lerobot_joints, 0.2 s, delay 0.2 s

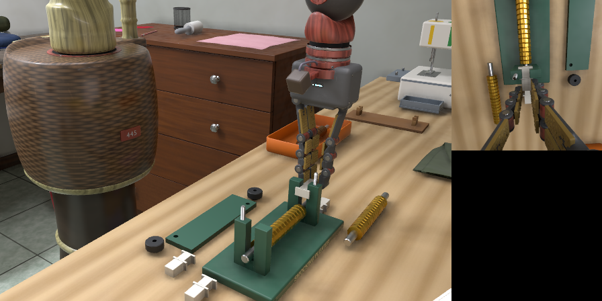R joints 4 43 23 65 0 49 -98, 746 -43 82, -1 0 -100, -100 -8 1, 15. Torso joints 250. Camera 1055 -620 383, -61 70 -38, 75 66 1
{"j1.pos": 3.5, "j2.pos": 42.6, "j3.pos": 22.8, "j4.pos": 65.2, "j5.pos": -0.1, "j6.pos": 49.5, "j7.pos": -98.0, "grip.pos": 11, "t1.pos": 250.4}

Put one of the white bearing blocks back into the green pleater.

{"j1.pos": 3.5, "j2.pos": 43.3, "j3.pos": 23.1, "j4.pos": 65.0, "j5.pos": -0.1, "j6.pos": 48.6, "j7.pos": -98.0, "grip.pos": 6, "t1.pos": 250.4}
